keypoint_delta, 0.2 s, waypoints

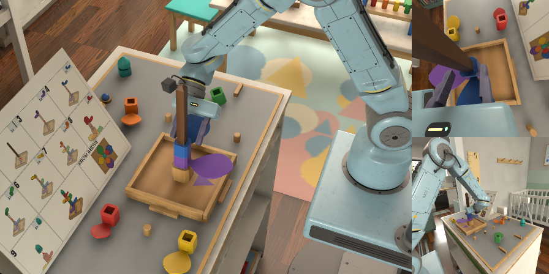R -54 894 896, -29 60 -74, -93 1 37, 49. Base. Camera 1036, 1 71 70, 100 -1 0

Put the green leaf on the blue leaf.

R509485520498500499498500501 B500500500
